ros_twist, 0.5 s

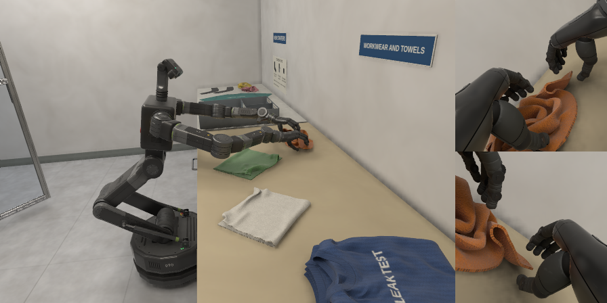R 802 -185 836, 61 1 -79, 79 0 61, 41, tips 15 19 124, 21 75 125, 4 75 126, -13 75 122, -28 78 109. L 787 -55 857, 40 -40 -82, -58 58 -57, 70, tips 15 -4 124, 21 -89 125, 4 -89 125, -12 -90 122, -27 -90 109. Base. Camera 261 -1694 1458, 8 92 -37, 99 -11 -6

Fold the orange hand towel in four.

right_twist: {linear: {x: 0.044, y: 0.001, z: -0.010}, angular: {x: -0.01, y: -0.01, z: 0.00}}
right_gripper: {position: 0.041}
right_thumb: {thumb_x: 0.000, thumb_y: 0.000, thumb_z: 0.000}
right_index: {index_x: 0.000, index_y: 0.000, index_z: 0.000}
right_middle: {middle_x: 0.000, middle_y: 0.000, middle_z: 0.000}
right_ring: {ring_x: 0.000, ring_y: 0.000, ring_z: 0.000}
right_little: {little_x: 0.000, little_y: 0.000, little_z: 0.000}
left_twist: {linear: {x: 0.007, y: 0.000, z: -0.037}, angular: {x: 0.00, y: 0.00, z: 0.00}}
left_gripper: {position: 0.070}
left_thumb: {thumb_x: 0.000, thumb_y: 0.000, thumb_z: 0.000}
left_index: {index_x: 0.000, index_y: 0.000, index_z: 0.000}
left_middle: {middle_x: 0.000, middle_y: 0.000, middle_z: 0.000}
left_ring: {ring_x: 0.000, ring_y: 0.000, ring_z: 0.000}
left_little: {little_x: 0.000, little_y: 0.000, little_z: 0.000}
cmd_vel: {linear: {x: 0.000, y: 0.000}, angular: {z: 0.000}}
